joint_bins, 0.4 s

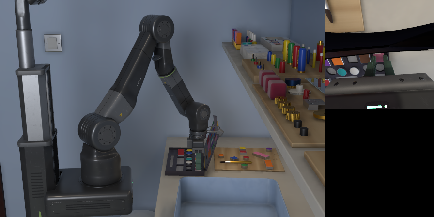R joints -32 43 105 0 32 40, 440 160 36, 0 0 -100, -14 -99 0, 17. Torso joints 425. Base. Camera 182 -1568 731, 7 97 -25, 100 -7 -2

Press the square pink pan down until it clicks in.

127 134 128 128 122 129 40 128 128 128 128
